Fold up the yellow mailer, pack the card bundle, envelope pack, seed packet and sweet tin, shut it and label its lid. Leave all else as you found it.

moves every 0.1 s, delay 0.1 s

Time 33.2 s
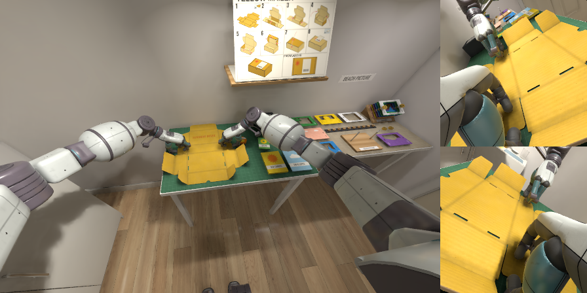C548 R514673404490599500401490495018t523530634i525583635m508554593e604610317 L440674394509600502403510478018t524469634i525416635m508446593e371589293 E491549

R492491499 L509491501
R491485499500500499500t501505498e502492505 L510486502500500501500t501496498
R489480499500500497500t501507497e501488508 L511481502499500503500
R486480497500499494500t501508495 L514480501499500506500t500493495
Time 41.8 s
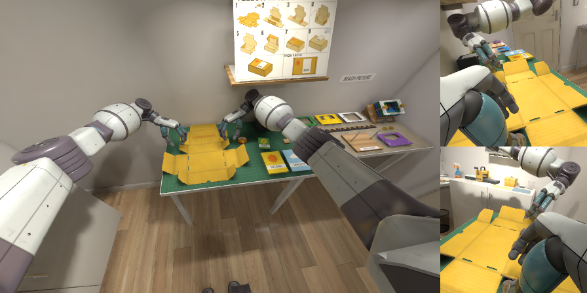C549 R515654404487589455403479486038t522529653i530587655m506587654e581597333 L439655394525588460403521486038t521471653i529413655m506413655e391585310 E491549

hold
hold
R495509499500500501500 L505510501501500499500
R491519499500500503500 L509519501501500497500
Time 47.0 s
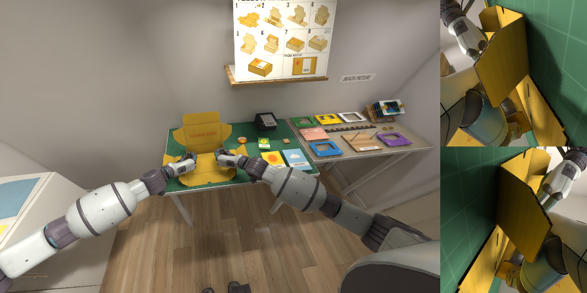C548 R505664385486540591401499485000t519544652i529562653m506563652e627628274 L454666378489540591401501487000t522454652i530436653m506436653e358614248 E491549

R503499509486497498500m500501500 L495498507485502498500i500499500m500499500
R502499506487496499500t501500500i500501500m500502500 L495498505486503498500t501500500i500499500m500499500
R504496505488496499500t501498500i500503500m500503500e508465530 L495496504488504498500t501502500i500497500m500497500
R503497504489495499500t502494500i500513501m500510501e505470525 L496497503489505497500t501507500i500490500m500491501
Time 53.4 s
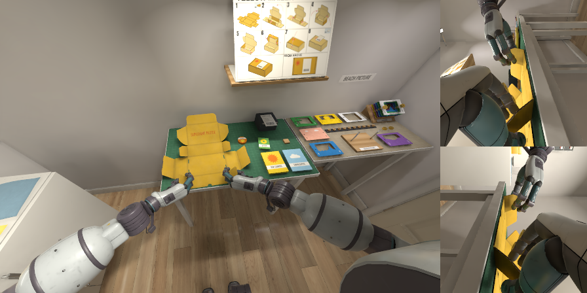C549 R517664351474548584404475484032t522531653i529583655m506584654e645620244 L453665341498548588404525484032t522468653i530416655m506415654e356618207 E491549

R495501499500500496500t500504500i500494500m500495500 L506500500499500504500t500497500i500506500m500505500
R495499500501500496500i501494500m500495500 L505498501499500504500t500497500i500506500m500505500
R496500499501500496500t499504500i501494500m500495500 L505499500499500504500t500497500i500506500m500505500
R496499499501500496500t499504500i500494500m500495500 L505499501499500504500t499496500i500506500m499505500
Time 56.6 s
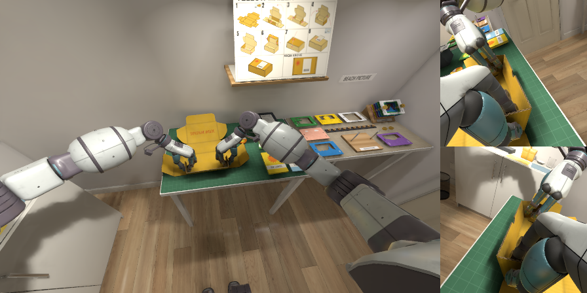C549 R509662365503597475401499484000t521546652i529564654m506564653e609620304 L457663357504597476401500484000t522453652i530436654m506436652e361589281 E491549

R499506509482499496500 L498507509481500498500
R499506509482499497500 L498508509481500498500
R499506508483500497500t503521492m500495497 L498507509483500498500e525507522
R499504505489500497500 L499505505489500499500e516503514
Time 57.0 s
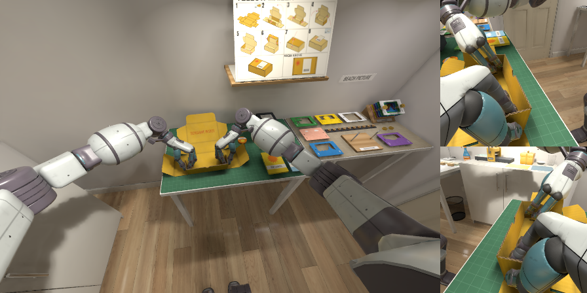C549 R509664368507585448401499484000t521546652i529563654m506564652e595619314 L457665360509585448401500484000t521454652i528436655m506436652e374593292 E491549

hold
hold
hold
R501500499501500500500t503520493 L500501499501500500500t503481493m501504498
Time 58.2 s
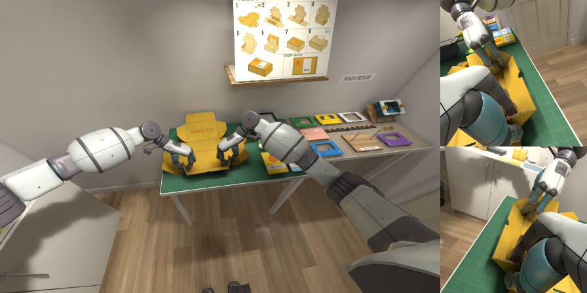C549 R511662365499597474400497492004t521542652i529567654m505567652e609620304 L456663356508597476403502476003t521457652i528433655m505434652e361589280 E491549

R506496493513507505500t500486501i500517500m500514501 L497496491514494499500t500514501i501481500m500486502
R507500493512506505500t500487501i500515500m500514501 L497499490513494498500t500513501m500485502
R506499494512506505500t500491501i500509501m500511502 L496498492513493498500t500509501i501490501m500488502
R506499494512507506500t500496501m500507501 L496498492513493498500
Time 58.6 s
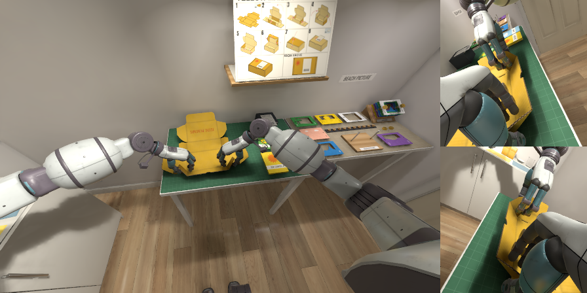C549 R513661363491599494400491501036t521528653i529585654m505583654e621621293 L454662354510599497406509467036t521471653i529414655m505417654e352587269 E491549

R508501492511508507500t501500500 L495500491513493497500t500501500
R509500493511508508500t500502500 L495499491514492496500t500498500
R509497494510507508500t500502500 L494497491512492496500
R509495495509506507500 L493495493510494496500
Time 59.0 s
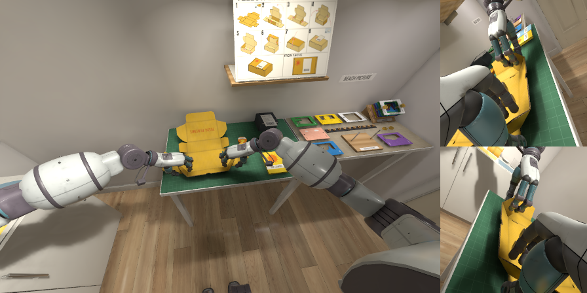C549 R516660361482598512402480510041t521527653i529588655m505588654e631621280 L452661351513598517411519459041t521473653i530412655m505412655e346586256 E491549

R509491498507505505500 L492491496508495497500
R510488501505504505500 L490487497506497497500
R514483507503500505500 L484483501504501496500
R519482512501495505500 L478482506503505496500
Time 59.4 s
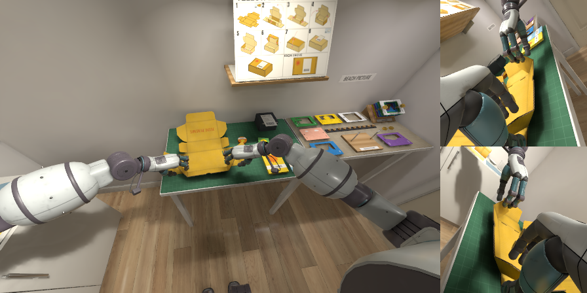C549 R520656361475594522405471514040t521528653i529588655m505588654e637620271 L449656350517594529414528457040t521472653i530412655m505412655e342584247 E491549

R520485517500491505500 L476486510502508496500e496497490
R519493517500488505500 L476493511502511495500e501511490
R519496518501487506500 L476496511502513495500e504517494
R521494520501485507500 L474494513503515494500e506517499
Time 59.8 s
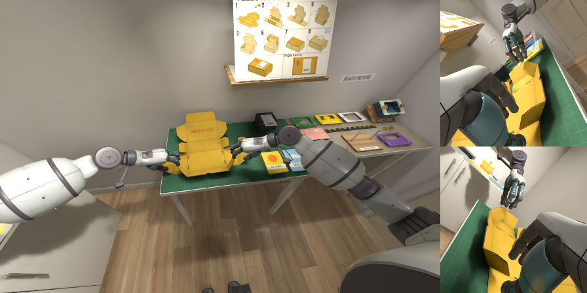C549 R527650367465592519407464500040t521528653i529588655m505588654e640616272 L439651353527592529412536470040t521472653i530412655m505412655e340582242 E491549

R522496521501485507500t500503500i500497500m500497500 L472496513503515494500t500497500i500503499m501503499e508516504
R522498522501486507500t500506499i500495499m500498500 L471499514503514494500t500496499i500504499m501502499e509516509
R522507521499488506500t500501500i500498500m500499500 L473506513502512494500t500499500i500502500m500501500e510516512
R521518520497492504500t500501500m500499500 L474517512499508494500t500499500e511517514
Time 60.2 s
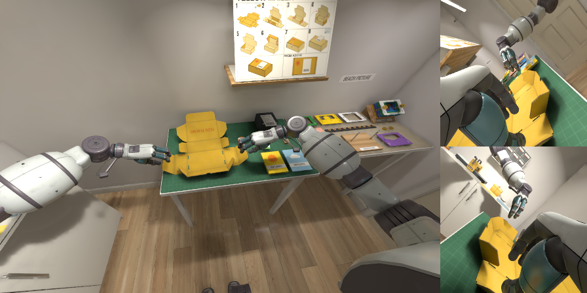C549 R537648376451586513413454480034t521531653i529584654m505586654e635618278 L428649359541587527411545490034t521469653i530415654m506414654e343589243 E491549

R516520516496496502500t500499500 L479519510498504496500t501492499i500504499m500503499
R508513508 L490513505t500501500i500501500m500501500
Lt500502500i500499500
L501499499500500500500
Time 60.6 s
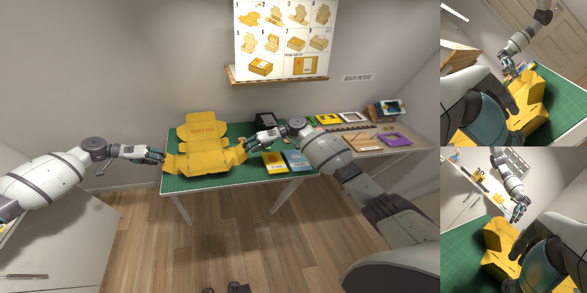C549 R542654381448585507416450477034t521531653i529585655m505585654e629620284 L421654361547585523413549495032t521468653i529416654m506415654e346594247 E491549

R500501498500500500500
R500501500 Lt500500501
hold
hold
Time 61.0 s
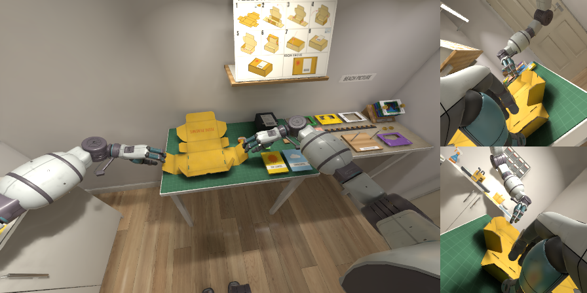C549 R542654381448585507416450477034t521531653i529585655m505585654e629620284 L421654361547585523413550495035t521470653i530415654m506415654e346594247 E491549

R491508506t500501500i500497500m500499500 L505508507t500498500i500501500m500501500
R482515511500499500500t500504500i500494500m500495500 L510516514t500495500i500504500m500505500
R477519514i500494499 L513520517500499500500t500494500
R480516514t500504500i500493499m500495500 L511517516t500495500i500504500m500505500
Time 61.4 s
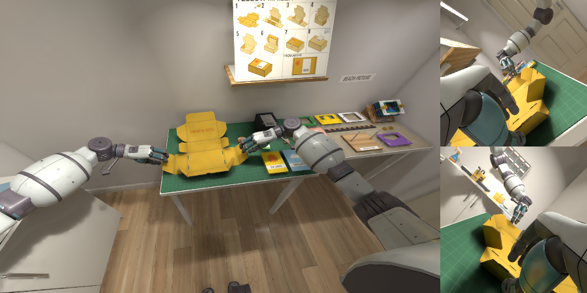C548 R537658384447585506417450477029t521533653i529581655m505583654e625622287 L424659365547585523413550495029t521466654i529417654m506418654e349597251 E491549

R486510508t500503500i500494500m500495500 L508511509500499501500t500495500i500504500m500505500
R493504502t500503500m500495500 L505505503t500495500i500504500m500505500
R497500500t500503500i500496500m500495500 L503500501t500495500i500505500m500505500
Rt500504500i500495500m500495500 L503500500t500495500i500505500m500505500
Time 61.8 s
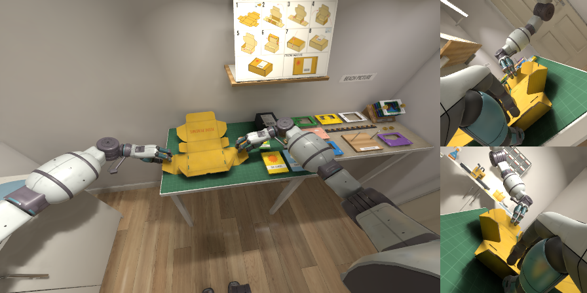C549 R532661387448585506417450477019t521536653i529575655m506576654e619624290 L427662369547585524413549494017t522460654i529422654m506424655e352601254 E491549

R498501500t500504500i500495500m500495500 L502500500t500495500i500505500m500505500
R498500500t500504500i500495500m500495500 L502500500t500495500i500505500m500505500
R497499499t500504500i500494500m500495500 L502500500t500495500i500505500m500505500
Rt500504500i500495500m500495500 L502499500t500494500i500505500m500505500
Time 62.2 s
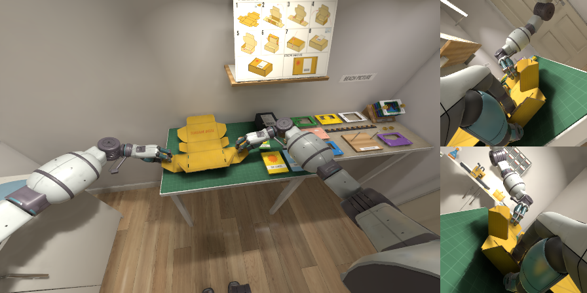C549 R532662387448585506416450477008t522541653i529569655m506570655e619624290 L428662369546585524413549494005t522455654i529428655m506430655e353601254 E491549

R498499499t500501500i500499500m500499500 L502499500t500500499i500505500m500505500
R497499500t500504499i500498498m500500499 L503498501t500496498i500502499m500501499
R495492499501500498500t501509497i500495497m500499498 L505492501500500502500t501491497i500505498m500501499e497492503
R492483499501500495500t501513496i500492497m501497498 L508483502499499504500t501484495i500507497m500502498e493485504
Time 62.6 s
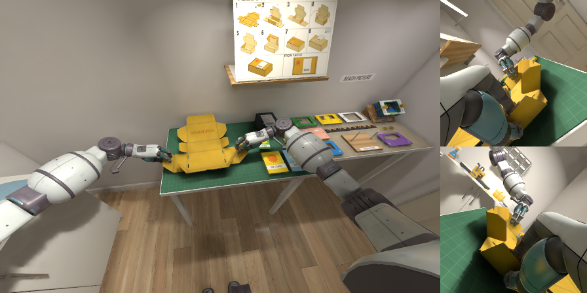C549 R530660386449585506416451476002t522544653i529565654m506567654e619624290 L430661369546586523413548493000t522453653i530431655m506434654e352600255 E491549

R486473498502501491500 L515474503499498509500i500508497e491477507
R479471496502503487500i500491497m500497500 L522471503498498513500i500509497m500504498e491472513
R472469495503503485500 L529468505498498515500
R465473493503502486500t501511497m500497499 L535473505497497514500i500508497m501507497
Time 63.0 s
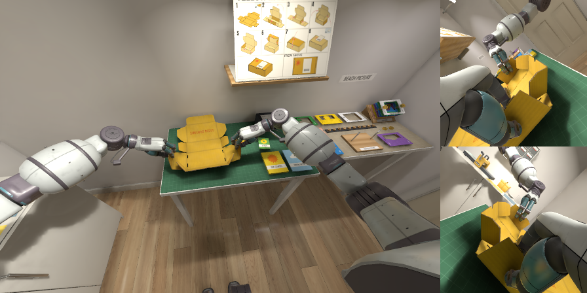C549 R522649385465593511408468478000t522545652i530564654m506566654e622618296 L437650371529593522406532490000t521451653i530432654m505432655e349589261 E491549

R460479493502502489500 L540479507498498511500i499507497
R458485493502502491500i499493497 L542486507498498509500e512487531
R460493493501501493500 L541493507499499507500e514491530
R463499494501500496500 L538500507499499505500e516497527
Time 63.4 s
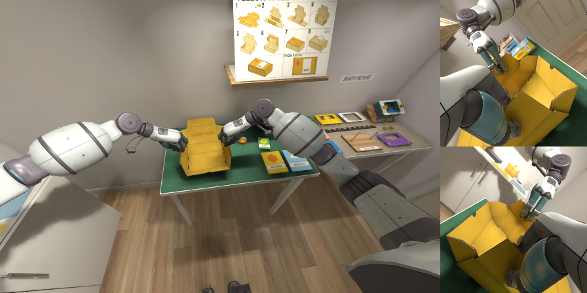C549 R508643383479597514404482480000t521545653i530563654m506566654e618615302 L451643373515597520403518486000t520452653i529433654m506431655e351584270 E491549

R468504495500501497500 L532506506499499504500e515502523
R473505496501501496500 L526508505499499503500e513503518
R478506496501501495500t503512497i500494498m500495498 L514507502500500500500t504487496i500506498m500509495
R482506497501501495500 L502503501500500497500
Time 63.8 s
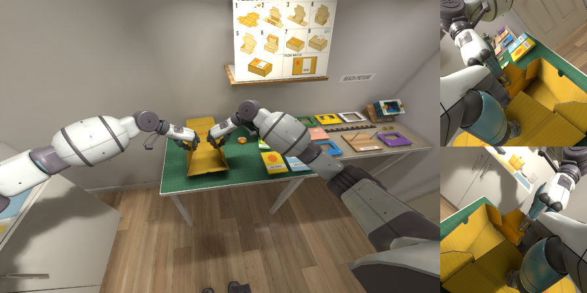C549 R496645380486598515403489481000t520544653i529563653m506567654e610616308 L463645375509598519402512485000t520452653i529433654m506431655e357583280 E491549

R483507496501501494500 L496501499501501496500
R485507497501501494500 L496500499501501496500
R491504499 L498500500500500497500
hold
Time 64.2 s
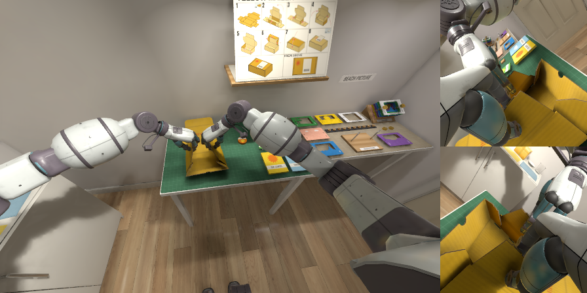C549 R491647379495598517402498482001t520544653i530563654m506567654e605616312 L462645375513597520402516486000t521452653i529432654m505432655e358584279 E491549

hold
hold
Rt504513496i500496498m501494496
R507498501499500504500t502506498i500498499m500497498 L495499499500500500500t502493498i500503499m501504498
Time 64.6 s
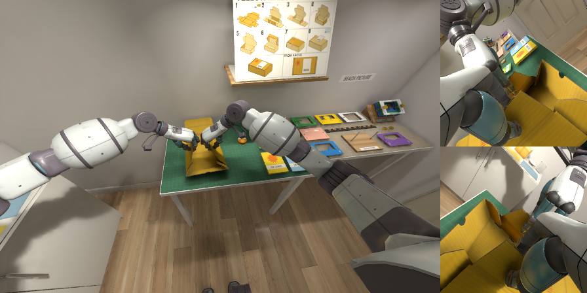C549 R490647379495598517402498482001t520544653i530563654m506567654e603616312 L462645375513597520402516485000t521452653i529432654m505432655e357584279 E491549

R522491504498498510500t499500500i499500500m499500500 L486496497500500502500t500501500i500501500m500501500
R534487506498498512500t500499500i499500500m500500501 L478495496i500499500m500499500
R538490507t500499500i500501500m500501500 L474498495t500501500
R535496506t500499500m500501500 L473502495499500500500i500499500m500499500e489495486
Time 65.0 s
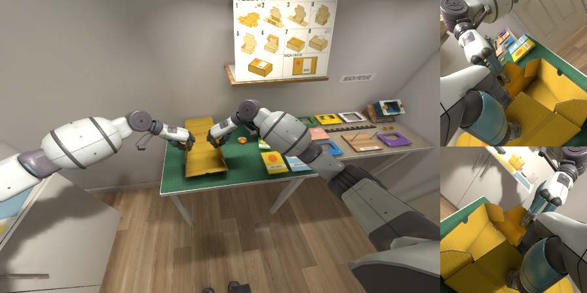C549 R499643381484597515403487480003t520542653i529564654m505567655e610616308 L455643374511597520402514485002t520454653i529431654m505430656e355582276 E491549

R532499507t500499500i501501500m500502500 L472504496t500501500i500498500m500499500
R527502506499500500500t501495500i500505500m500506500e516492494 L476506497t500505500i500495500m500495500
R521504504t501492500i500512500m500510500 L482506498t501510500i500491500m500492499
R515500503t501490500i500516501m500512500 L488500498t501511500i500489500m500490499
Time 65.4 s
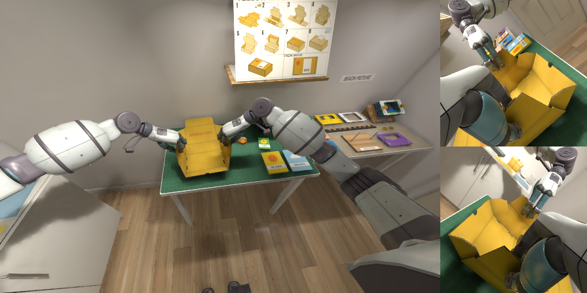C549 R512643383483597515403486480010t520539653i530567654m505571654e619613304 L445645372511597519402514485009t520456653i530428654m505427655e351581270 E491549

R512494502t501490500i500516501m500512500 L491494498t501511500i500488500m501489499
R509486501m500509500 L491486500t500508500i500491500m501491500
R507480498t500497500i500505500 L492479503i500495500
R508479486498501500500t500501500i500502500 L491478513499499500500t500501500i500500501m500500501
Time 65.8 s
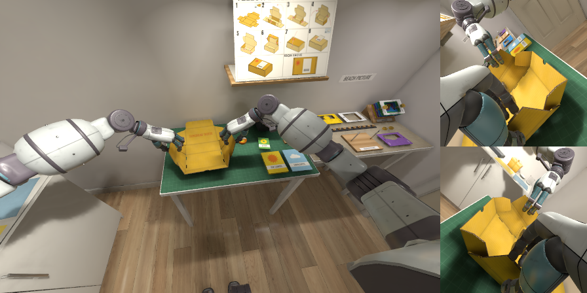C549 R516639384483597515403486480036t521529653i530585655m505585654e622611303 L441641372511597519402514485034t521469653i530414654m506414654e349580267 E491549

R512483469495502501500 L488480529497498499500t500503500i500498500m500498500e508493519
R516490457493504501500 L486484541495498497500t500506500i500495500m500495500e515496528
R517493453493504501500 L485486546495498497500t500507500i500493500m500493500e519498532
R512495457493506501500 L484489541494496497500t500501500i500499500m500499500e518499528
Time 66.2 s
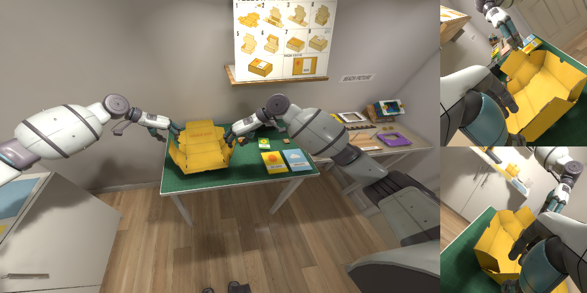C549 R522633370483598509402484485036t521530653i530586655m505586654e630608297 L435633384514598515403517483042t521473653i530411655m506411655e351577274 E491549

R501499466494510501500 L483494529491493497500t500502500i500498500m500498500e514499521
R491501477495514501500 L482500517489490496500t500505500i500495500m500495500e508499512
R484503486496517500500 L483505509488489495500t500509500i500491500m500491500
R481505491497518500500 L483507505487488495500t500511500i500490500m500490500
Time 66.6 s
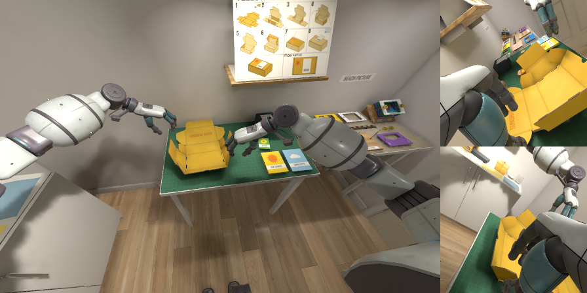C549 R521632357483598504402483503036t521530653i530586655m505586654e639606287 L428631395519598503407519470052t521478653i530406655m506406655e357577283 E491549

R479506492498518500500 L483507503486487495500t500511500i500489500m500489500
R479505492498518501500 L483507503486487495500t500511500i500489500m500489500
R479504491499519501500 L483507502486487495500t501511500i500489500m500489500
R479505491499519500500 L484507502486487495500t501511500i500489500m500489500
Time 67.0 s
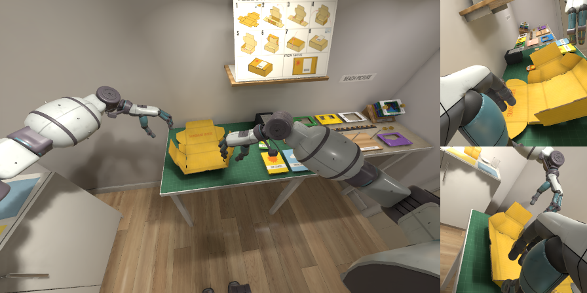C549 R511635353484599505407484533036t521530653i530586655m505586654e637611284 L421634395529594485417517447082t521493653i530390655m506390655e359578284 E491549

R479505491498518500500 L483507502486487495500t500512500i500489500m500489500
R479505492498518500500 L484507502486488494500t500512500i500490500m500489500e501500501
R480506493500518500500e480523495 L487509501487488493500t500511499i500490499m500489499e501501500
R480506493502518501500t500501500i500499500m500499500e478526492 L490510500488488492500t500509499i500494500m500490500e500506497
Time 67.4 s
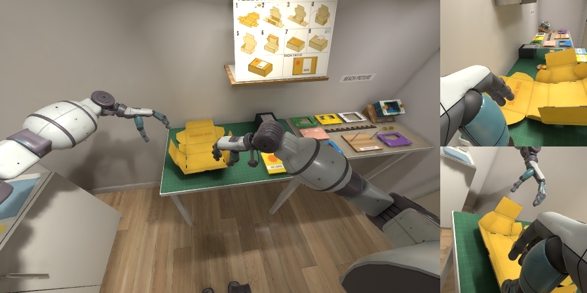C549 R504637350486599506417485554036t521530653i530586655m505586654e632618283 L416636395540588474428512432109t521507653i530377655m506378655e359579284 E491549

R480506493503517502500 L493511498489488491500i500495499m500494500
R480508493504517502500 L495513497490487490500i500497499
R481507494506517502500 L498513496491487488500
R481508494507516502500 L500515495492488487500
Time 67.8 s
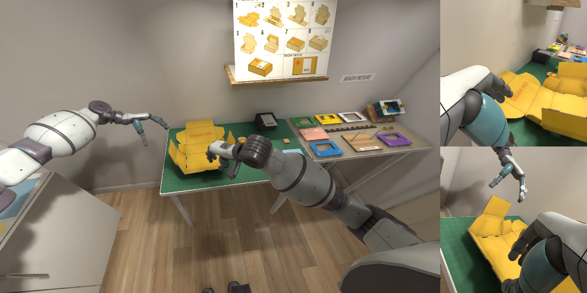C549 R496640347485598514434480573034t521531653i530585655m505586654e621630279 L413640395557577470444509418119t521514652i530371654m506370655e359583282 E491549

R481508495507516503500 L501517493492488487500
R481508495507516503500 L501515494492487487500
R481509495508516502500 L502516493492487487500
R481510495508516502500 L502516493492488487500
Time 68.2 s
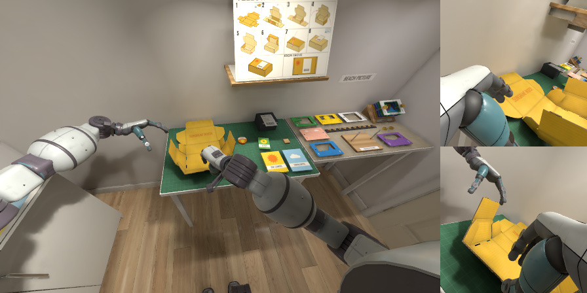C549 R488643346485595526454470584034t521531653i530585655m505586654e607644269 L415646392575560473461508408119t521514652i530370653m506370655e358590276 E491549

R480510495507516502500 L503516493493488486500e503527479
R481510495507516502500 L503516494493487486500e506533476
R480509495508516502500 L503517493492487486500e506533475
R484508495506513501500 L502512494493490489500e505524480
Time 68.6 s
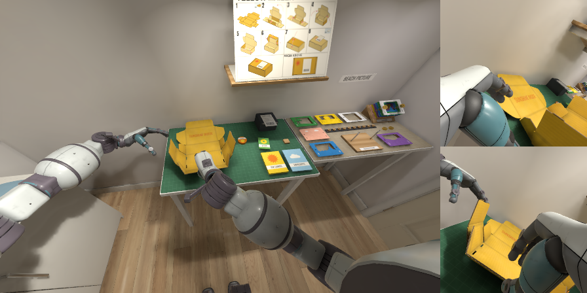C549 R480647345489592539476460588034t521531653i530585655m505586654e590655258 L416652390589541483480503402119t521513652i530370653m506370655e359601267 E491549

R491504497503507500500 L501506497e503512490
R498501500
hold
hold
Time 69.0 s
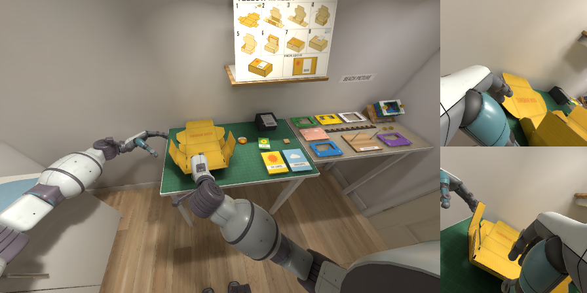C549 R477648344492590543485456589034t521531653i530585655m505586654e580659251 L417654389593534487486500401119t521513652i530370653m506370655e360608262 E491549

hold
L499500499
hold
R500501500
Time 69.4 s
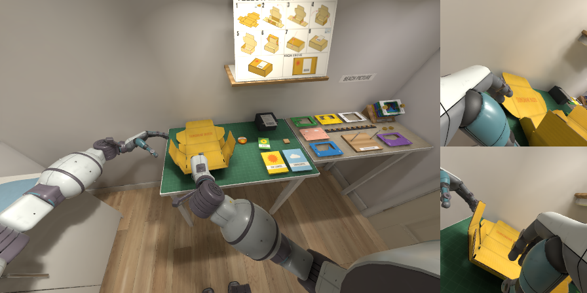C549 R477648344492590543485456588034t521531653i530585655m505586654e581659252 L417654389593534487486500401119t521513652i530370653m506370655e361608262 E491549

hold
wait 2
Lt500501500i500499500
Lt500506498i500493497m500496498
Lt499516492i500482490m500487492
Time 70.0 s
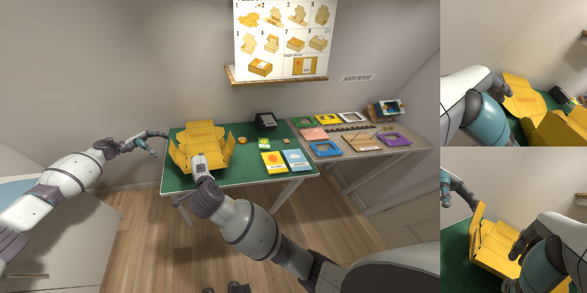C549 R477648344492590543485456589034t521531653i530585655m505586654e581659251 L417654389593534487486500401119t521513652i530370653m506370655e360608262 E491549

Lt499523486i500477484m500480487
Lt501524481i500479483m500474480
Lt504516487i500489490m500483485
Lt500508491i500493492m500490490
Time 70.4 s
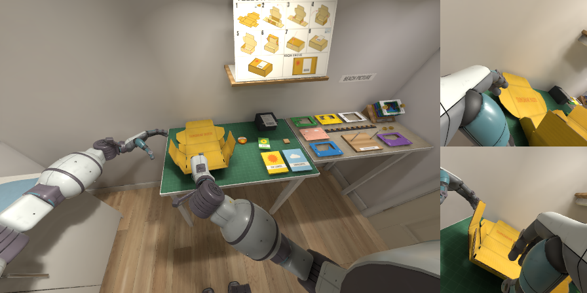C549 R477648344492590543485456589034t521531653i530585655m505586654e581659251 L417654389593534487486500401119t521537639i530347638m505350641e360608262 E491549

Lt499503496
hold
R500501500501500500500t500502500i500498500m500498500 L500503503t500497502i500504504m500503503
R499503501504499501500t500503500m500499500 L501510512499499500500t500493506i500508508m500507507
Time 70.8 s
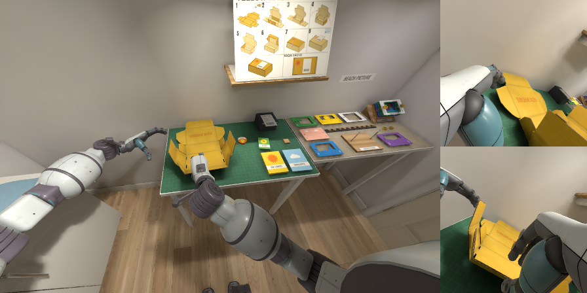C549 R477648344492590543485456589034t521531653i530585655m505585654e581659251 L417654389593534487486500401119t521544630i530341631m505340631e360608262 E491549

R499506501507498501500t500499500i500499500 L503516519t500491509i500511510m500509509
R499510502508498501500t500502500i500497500m500497500 L505518520t500489509i500511509m500510509
R499513503507498502500t500504500i500495500m500495500e514498493 L505515517499500500500t500490507i500506505m500506505
R499517502505499502500t500504500i500495500e512498493 L505512511t500498502i500504503m500506504
